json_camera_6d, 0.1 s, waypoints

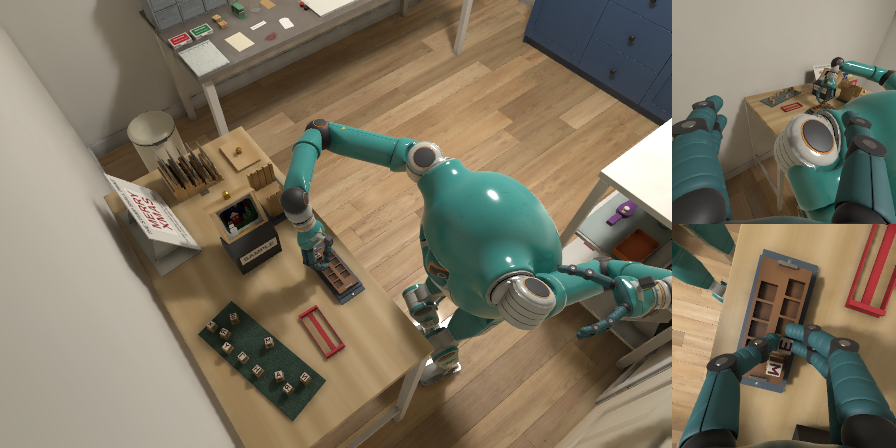R -35 110 1348, 31 73 61, -58 66 -48, 8, tips 0 -13 145, 12 9 144, -12 15 147. L 508 161 992, -99 8 9, -2 -83 56, 126, tips 0 75 145, 12 -74 147, -12 -74 147. Base. Camera 1245, -3 -55 -84
{"right": {"position": [-0.035, 0.110, 1.348], "rotation": [0.749, 0.210, -0.629, -0.585, 0.655, -0.478], "gripper": 0.008, "thumb": [0.000, -0.013, 0.145], "index": [0.012, 0.009, 0.144], "middle": [-0.012, 0.015, 0.147]}, "left": {"position": [0.508, 0.161, 0.992], "rotation": [-0.123, -0.557, -0.822, -0.017, -0.826, 0.563], "gripper": 0.126, "thumb": [0.000, 0.075, 0.145], "index": [0.012, -0.074, 0.147], "middle": [-0.012, -0.074, 0.147]}, "base": [0.000, 0.000, 0.000]}

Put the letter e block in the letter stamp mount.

{"right": {"position": [-0.035, 0.107, 1.356], "rotation": [0.753, 0.084, -0.653, -0.590, 0.526, -0.613], "gripper": 0.000, "thumb": [0.000, -0.008, 0.143], "index": [0.012, 0.009, 0.144], "middle": [-0.012, 0.004, 0.142]}, "left": {"position": [0.508, 0.162, 0.992], "rotation": [-0.122, -0.557, -0.822, -0.017, -0.826, 0.563], "gripper": 0.126, "thumb": [0.000, 0.075, 0.145], "index": [0.012, -0.074, 0.147], "middle": [-0.012, -0.074, 0.147]}, "base": [0.000, 0.000, -0.001]}
